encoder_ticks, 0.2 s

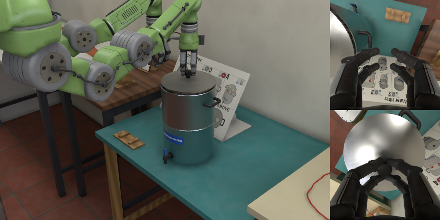R joints -21 57 32 22 122 146 93, 647 25 349, -1 1 -100, 64 77 0, 1, tips 20 -8 145, 18 9 147, -18 6 145, -18 -6 146. L joints 0 27 74 13 117 152 43, 612 198 341, 0 0 -100, -29 96 0, 22, tips 18 19 146, 18 -19 147, -18 -19 146, -18 19 146. Torso joints 736. Base. Camera -88 -1033 886, 45 76 -47, 85 -53 -3
1807,2695,2416,2302,3441,3706,3101,1,20,-8,145,18,9,147,-18,6,145,-18,-6,146,2048,2359,2887,2200,3374,3779,2540,22,18,19,146,18,-19,147,-18,-19,146,-18,19,146,736,0,0,2048

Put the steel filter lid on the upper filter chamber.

1806,2688,2410,2313,3446,3700,3106,0,19,4,140,18,-14,134,-18,-13,135,-18,16,134,2048,2359,2888,2200,3374,3779,2541,21,18,19,146,18,-19,146,-18,-20,146,-18,18,146,737,0,0,2048
